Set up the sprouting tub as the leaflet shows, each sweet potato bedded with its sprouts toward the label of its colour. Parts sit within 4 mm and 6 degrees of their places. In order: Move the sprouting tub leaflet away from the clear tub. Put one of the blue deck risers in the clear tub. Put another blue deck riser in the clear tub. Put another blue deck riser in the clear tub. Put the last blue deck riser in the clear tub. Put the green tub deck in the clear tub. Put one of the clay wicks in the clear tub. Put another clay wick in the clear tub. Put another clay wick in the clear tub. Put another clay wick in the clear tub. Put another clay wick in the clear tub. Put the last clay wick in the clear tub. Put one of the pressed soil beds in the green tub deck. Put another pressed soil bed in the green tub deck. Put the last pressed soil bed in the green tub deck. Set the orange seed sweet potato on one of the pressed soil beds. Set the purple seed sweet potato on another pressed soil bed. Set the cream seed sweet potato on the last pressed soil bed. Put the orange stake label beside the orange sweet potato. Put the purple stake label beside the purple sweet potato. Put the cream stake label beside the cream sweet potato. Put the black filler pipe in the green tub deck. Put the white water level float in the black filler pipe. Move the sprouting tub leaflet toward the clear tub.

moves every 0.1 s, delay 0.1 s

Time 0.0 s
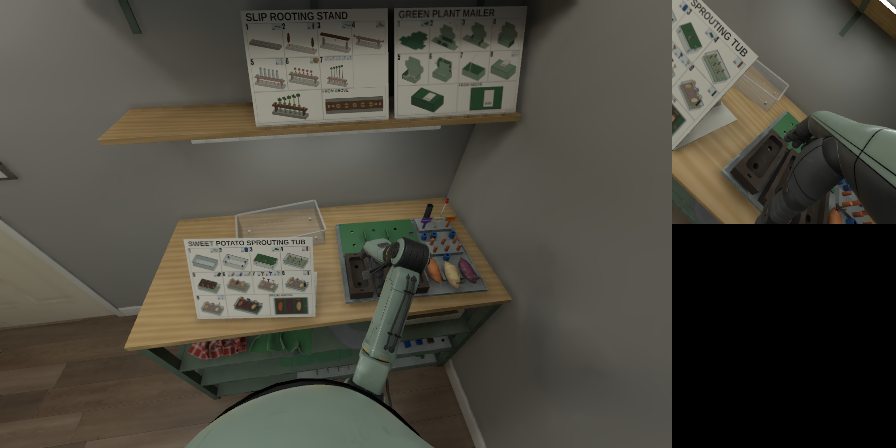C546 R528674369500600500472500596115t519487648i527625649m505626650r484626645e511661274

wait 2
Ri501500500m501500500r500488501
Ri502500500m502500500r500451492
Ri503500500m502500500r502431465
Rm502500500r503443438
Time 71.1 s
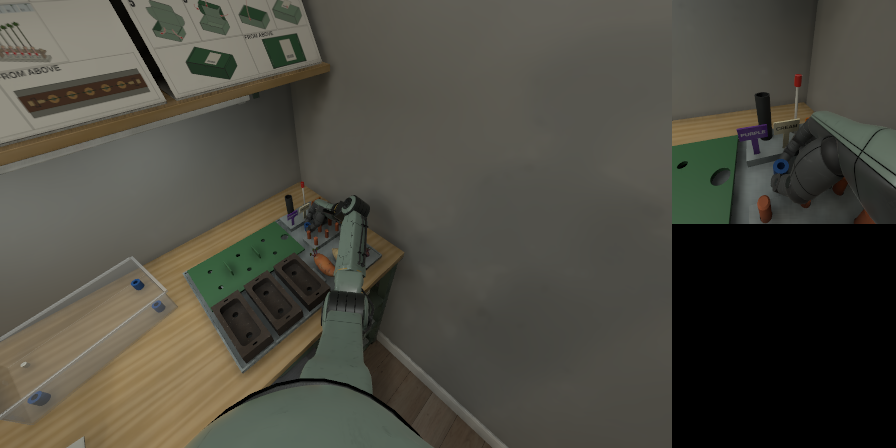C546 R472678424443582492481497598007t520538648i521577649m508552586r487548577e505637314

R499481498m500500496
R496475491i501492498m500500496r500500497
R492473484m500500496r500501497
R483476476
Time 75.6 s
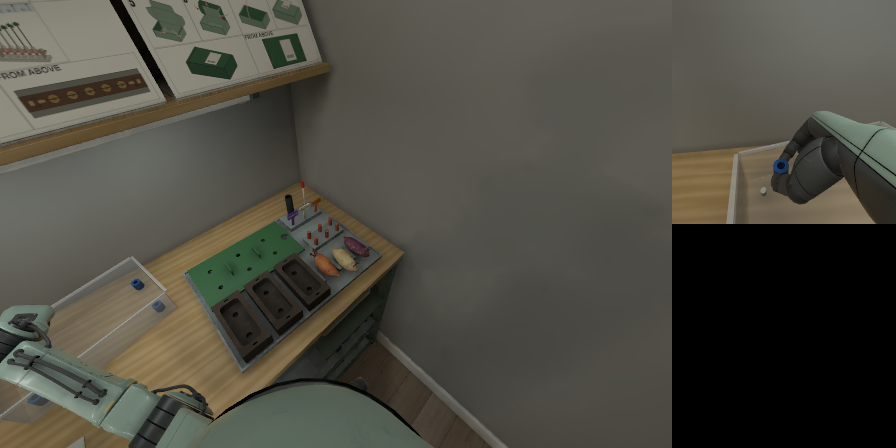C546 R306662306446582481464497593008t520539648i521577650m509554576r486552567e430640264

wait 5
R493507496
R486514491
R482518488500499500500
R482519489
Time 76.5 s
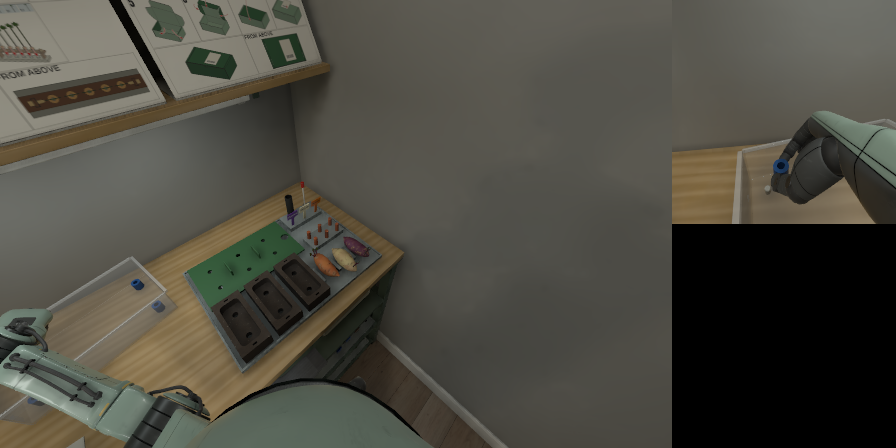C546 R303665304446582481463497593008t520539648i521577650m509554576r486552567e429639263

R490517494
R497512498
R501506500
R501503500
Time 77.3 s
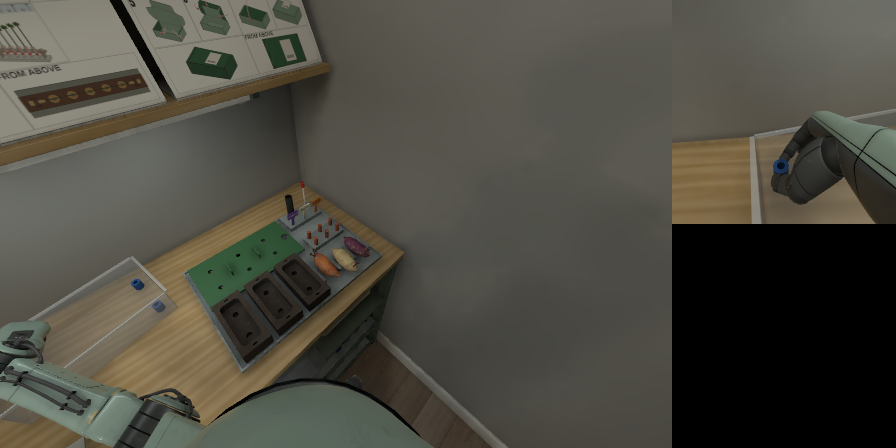C546 R298673301446582481463497593008t520538648i521577650m509554576r486552567e426637262

hold
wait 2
R500505500
R500510500501500500500
R500510500
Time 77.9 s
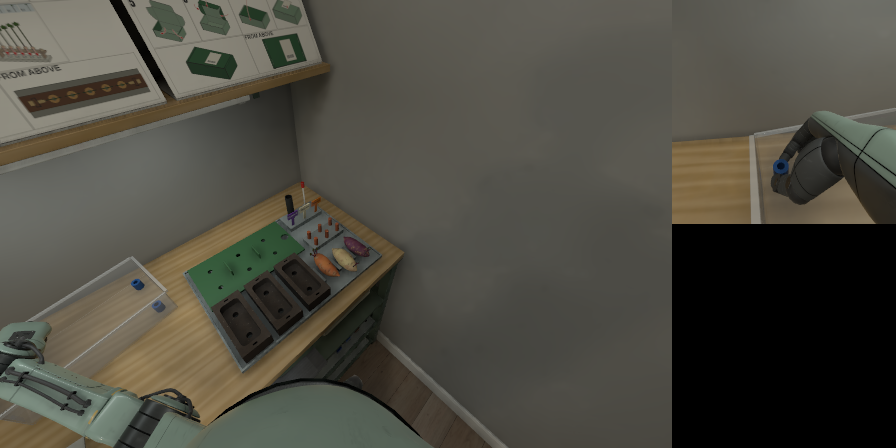C546 R298675301446582481463497593008t520538648i521577650m509554576r486552567e426637262

R500508500
R501505500500500501500
R501502500
hold
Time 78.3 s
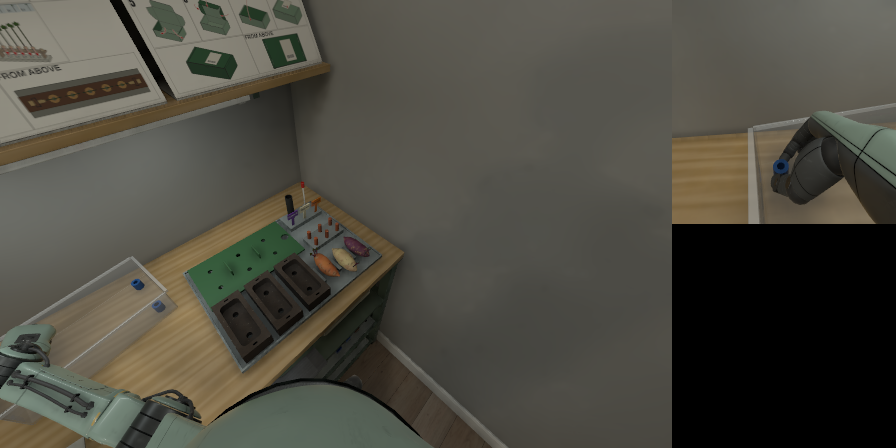C546 R298678301445582481463496593008t520538648i521577650m509554576r486552567e427638261

hold
R500503500
R500505500t500506499i501494499
R500504500t500502500i500498500
Rt500499500i500501500
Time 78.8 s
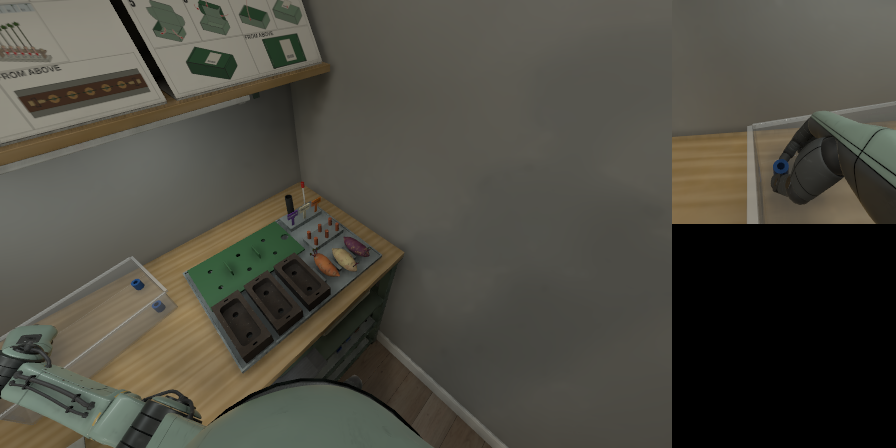C546 R298679301445582481463496593008t520538648i521577650m509554576r486552567e427638261

hold
Rt500499500i500501500
Rt500499500i500501500
Rt500498500i500502500
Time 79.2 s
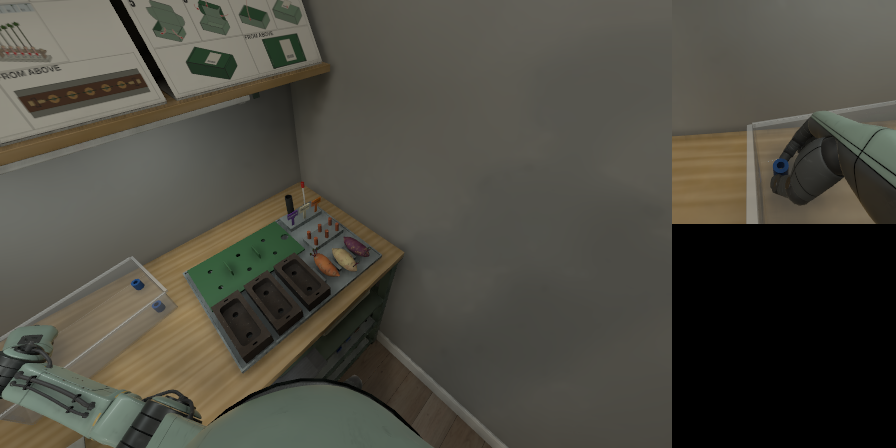C546 R298679301445582481463496593011t520536648i521578650m509554576r486552567e427638261

hold
Rt500497500m500499504r500498504
Rt500497500m500499507r500498506
R500498501i499501500m499500507r500499506
R500490500m499500504r500499507
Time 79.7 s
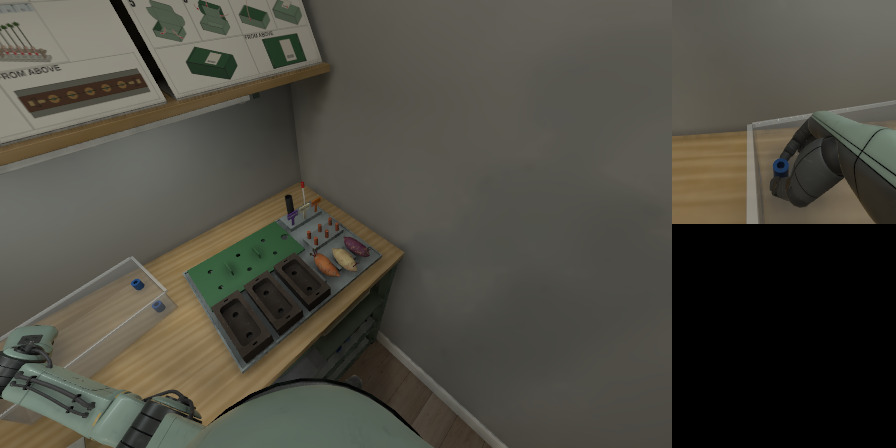C546 R298679301445582481463496593014t519533648i521580650m509553580r487550571e427638261

R502481500t500499500m500500503r500499506
R508477500500501499500m500500503r500498505
R517477501501503499500t500497500i500502500
R529476505501506498500t500494500i499505500m500500503
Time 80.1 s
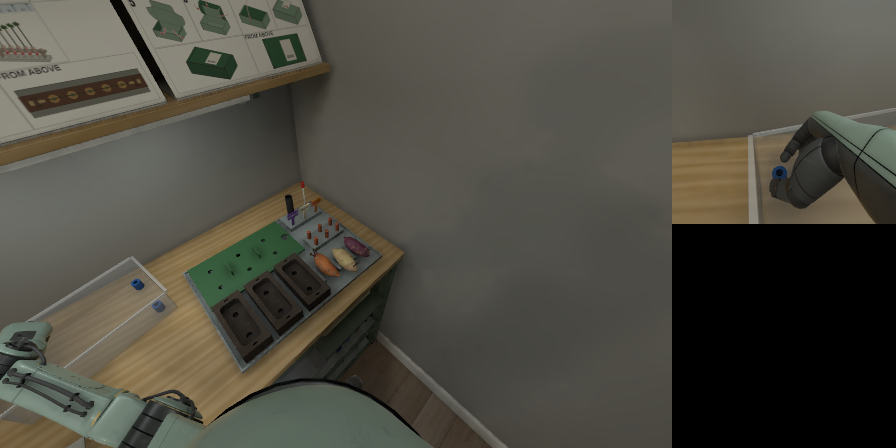C546 R300672301445582482464496593016t519531648i520581650m508553585r487549578e428638261

R538476512500509497500t500491500i499508500m500500503
R542480519500511497500t500490500i499510500
R543485523500511496500t500489500i500511500m500500502
R543488526500512495500t500489500i500511500
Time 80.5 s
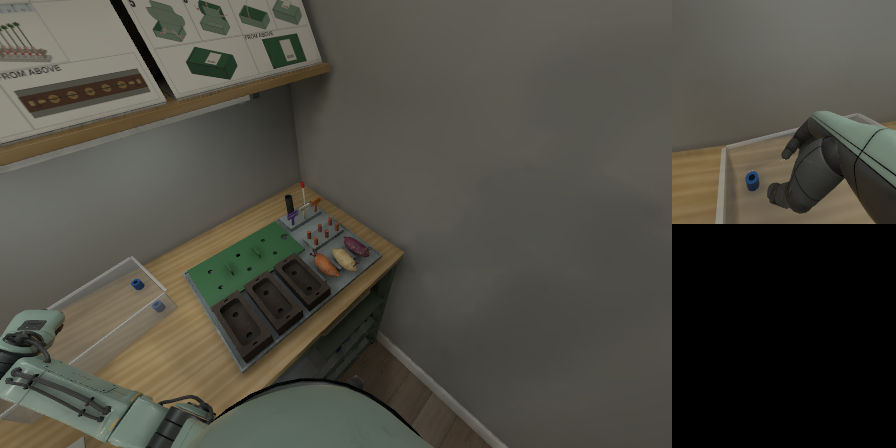C546 R315662307446583490476496597029t519523648i519590650m508553588r487548579e435645260

R543490528500513495500t500489500i500511500
R543492529500513496500t500489500i500510500
R544492530500513496500t500489500i500510500
R543493530500513495500t500489500i500510500
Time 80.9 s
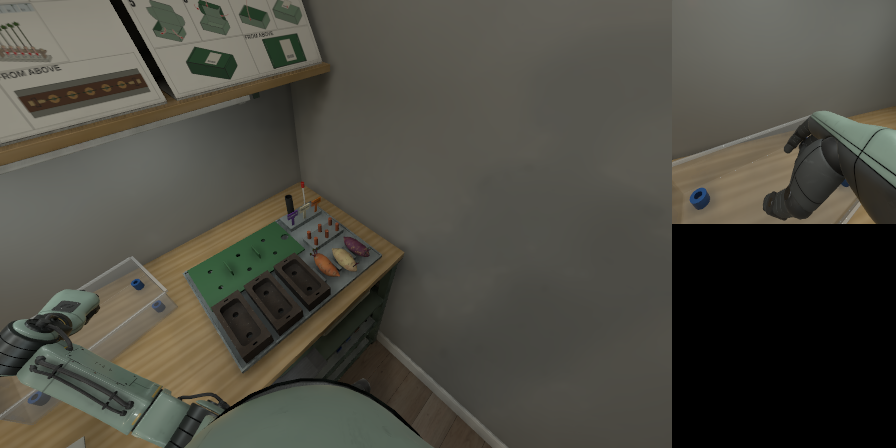C546 R334658319449586500494497600051t519509649i519604650m508553589r487548579e441649262

R542494531500513495500t500489500i500511500
R542495531499513495500t500489500i500510500
R543496530499513495500t501490499i501509498
R543496530499513495500t501493499i501506499
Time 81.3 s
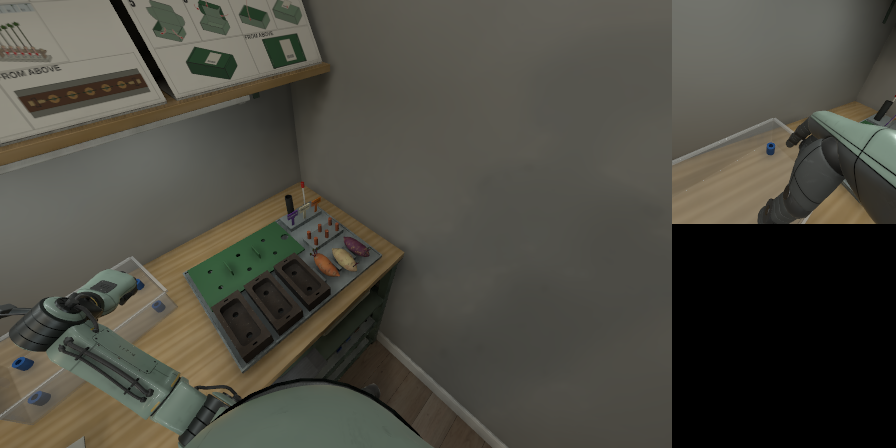C546 R353655333456589508513498599073t519493649i519619650m508553589r487548579e445651266

R542497531499513496500
R542497531499513496500
R543498531499513495500
R543498531499514496500
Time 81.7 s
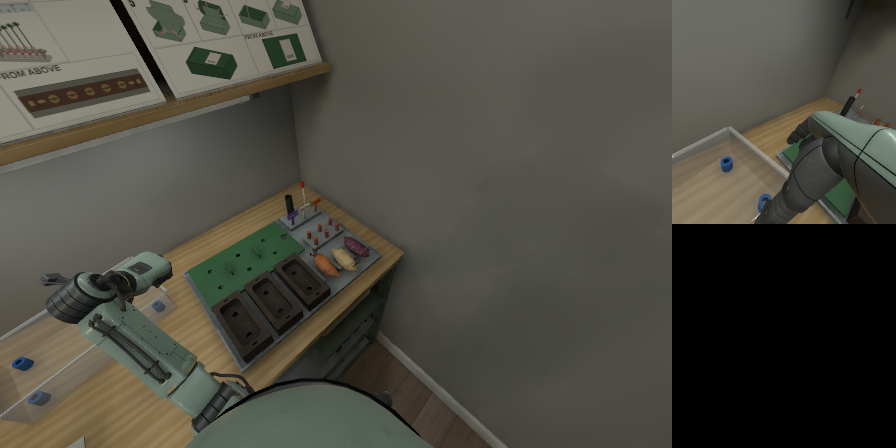C546 R372654346463592514532498595082t520487647i520625648m508553589r487548579e449651271

R543499532498514496500
R542500531498513496500
R542501531498513496500
R542503531498513496500
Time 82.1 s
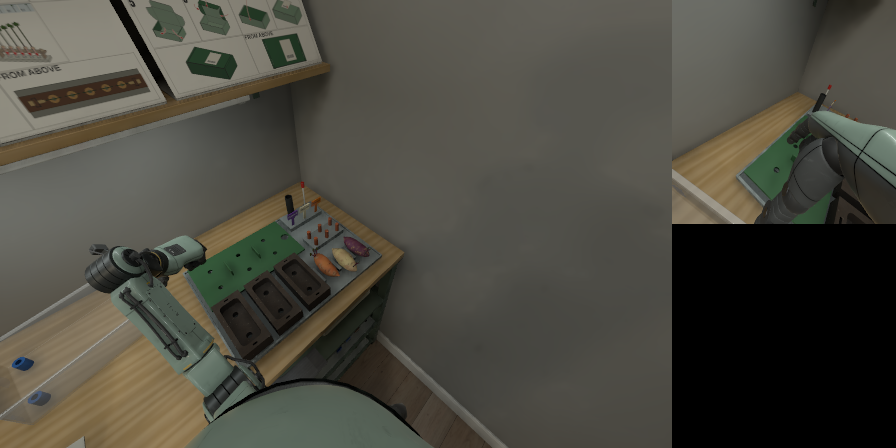C546 R392653361471594518551499586083t520487647i520625648m508553589r487548579e451650278

R542505530498513497500
R540509529498512497500
R537514527498511497500
R529519521499509497500
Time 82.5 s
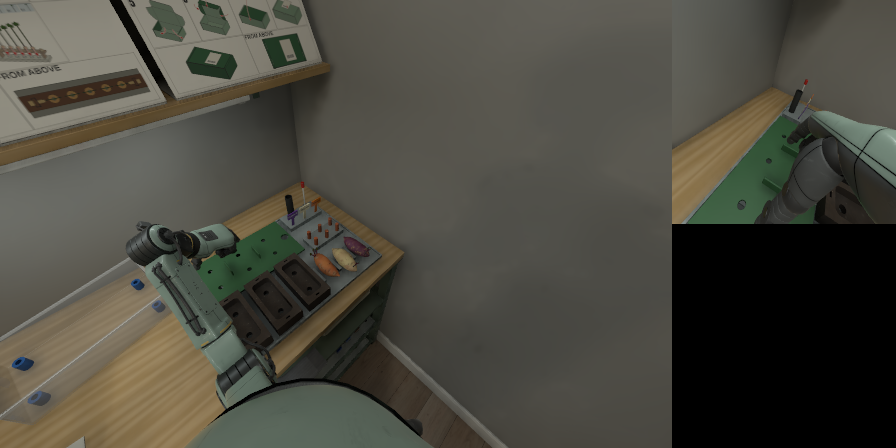C546 R410656374479596519566499575083t520487647i520625648m508553589r487548579e455649285

R519521514500506498500
R509517506500503499500
R503512501
R500507500
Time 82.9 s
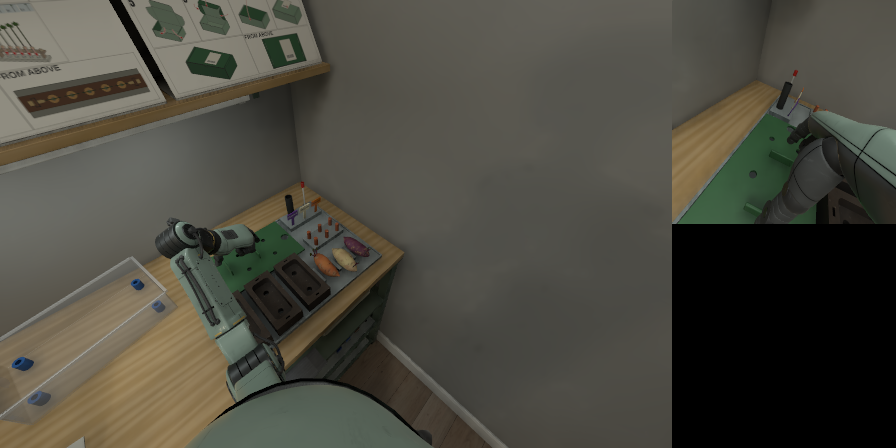C546 R420664381484597520573499568083t520487647i520625648m508553589r487548579e459649287

R500504500
hold
hold
hold
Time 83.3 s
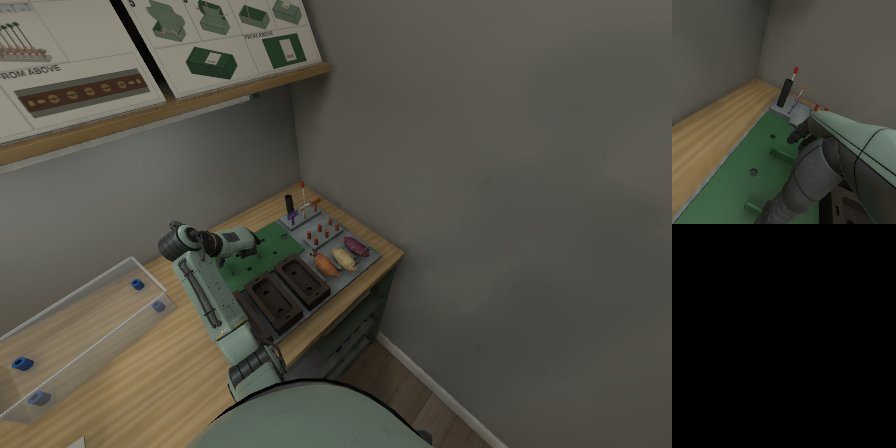C546 R420666381484597520573498568083t520487647i520625648m508553589r487548579e459650286

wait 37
R500501500
R499508501
R498515501500500501500
R498516500
R500514500
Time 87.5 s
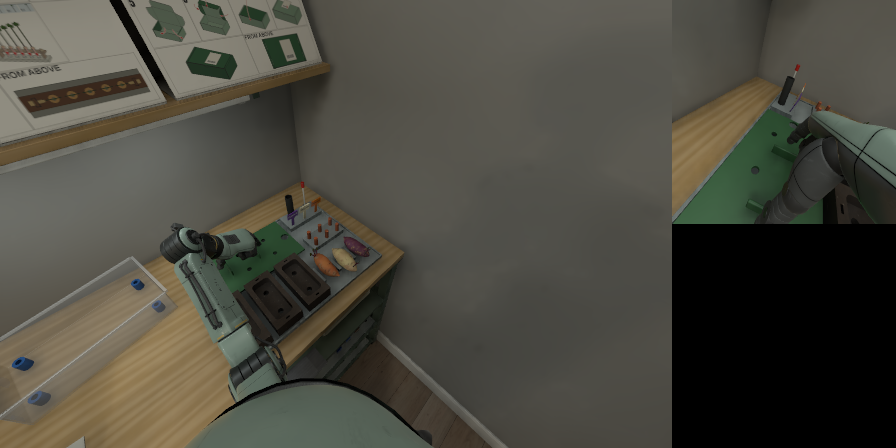C546 R419670381483597520573499568083t520487647i520625648m508553589r487548579e460650286

R500508500
hold
hold
Rt499506501i499492502
Rt499510501i499489502
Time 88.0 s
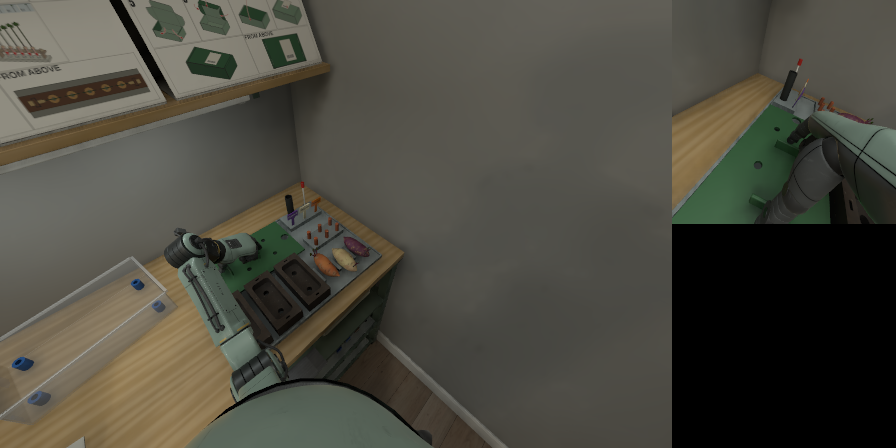C546 R419674381483596520573499568083t520487647i520625648m508553589r487548579e461651285

hold
Rt500503500i500499500
Rt501515503i501486503m500500499r500501499
Rt501530503i502471503m500500496r500500497
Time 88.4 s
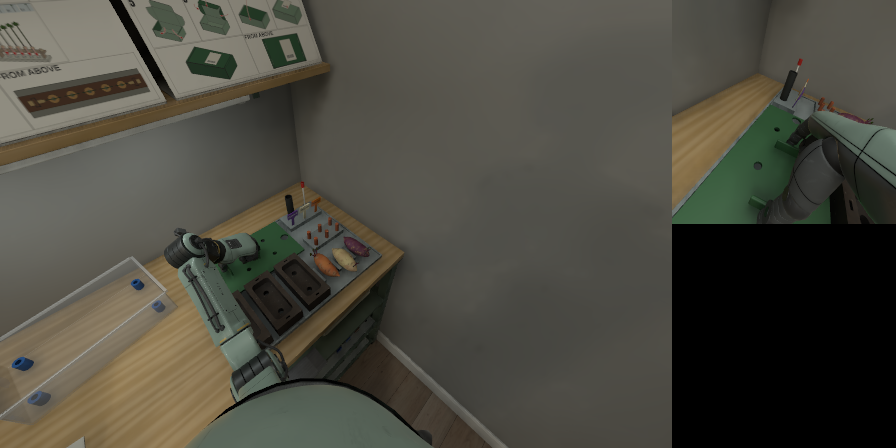C546 R419674381483596520573499568072t519493648i519617650m508553589r487548579e461651284

Rt502542501i503458500r500500496
Rt501542500m500500496
Rm500500496r500500497
R500499500m500500496r500500497
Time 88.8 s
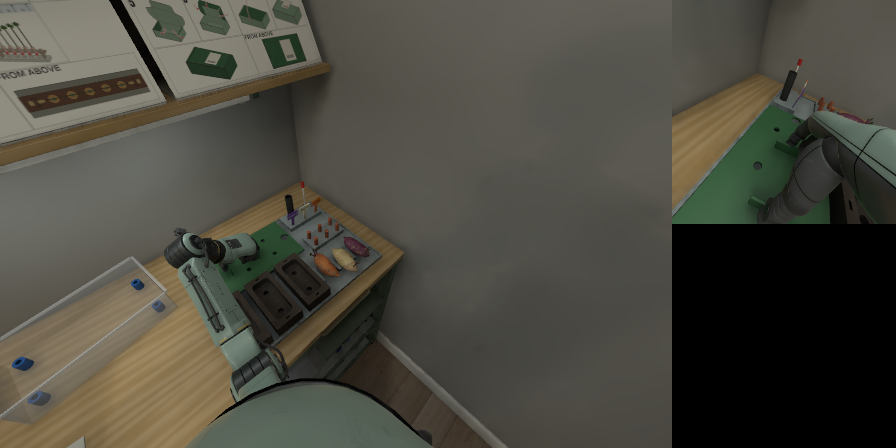C546 R419674381483596520573499568069t520496649i520615650m508553585r487548576e461651285

R500497500m500500496r500500497
R500494500m500500496r500501497
R500492500
R500490500t502542500m500500497r500501497
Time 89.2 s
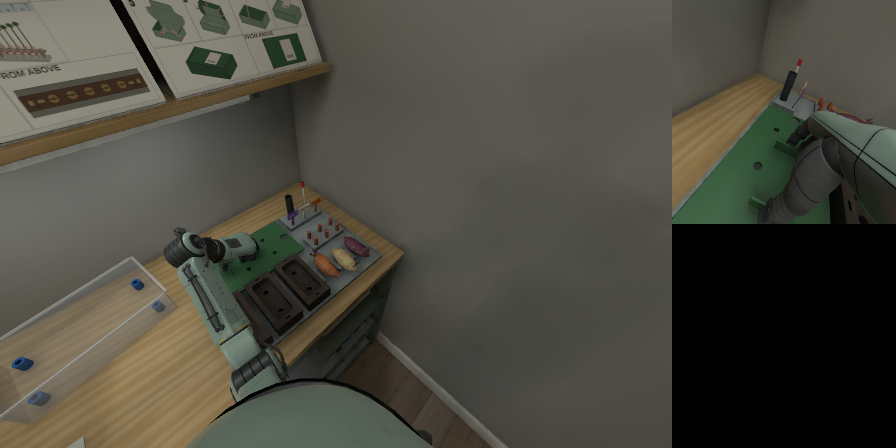C546 R419673381483596520573499568069t519496649i520615650m508553580r487549572e461651285

R501487500
R501485500m500501498r500501498
R500484500
R500482500r500502499
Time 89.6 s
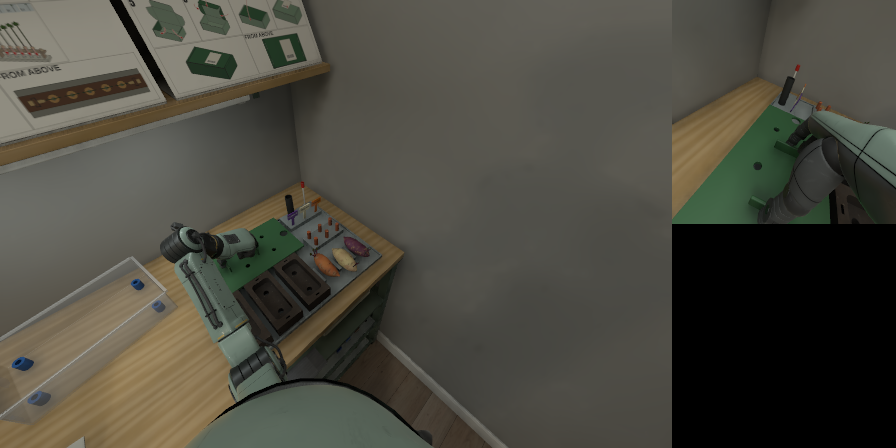C546 R419668381483596520573499568069t519496649i520615650m508553577r486550569e460650286

R500481499
R500483499
R500487500
R500493500
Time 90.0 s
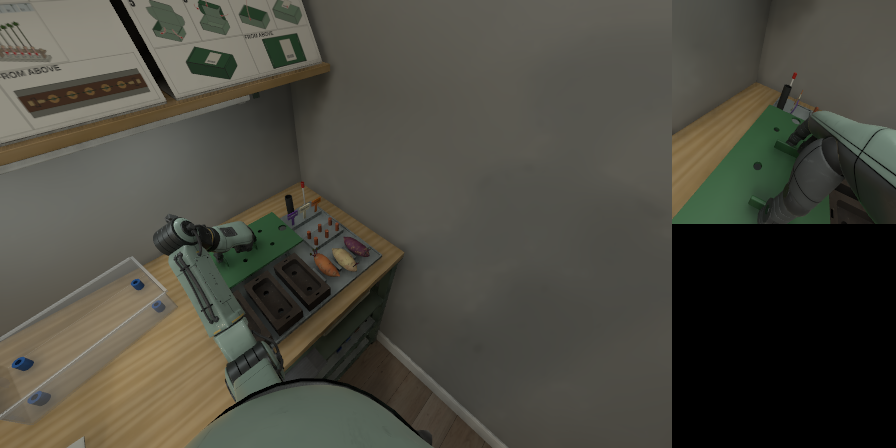C546 R419660381483596520573499568070t519496649i520615650m508554576r486552568e458648288

hold
hold
R492493497500499500500
R482487494500498501500
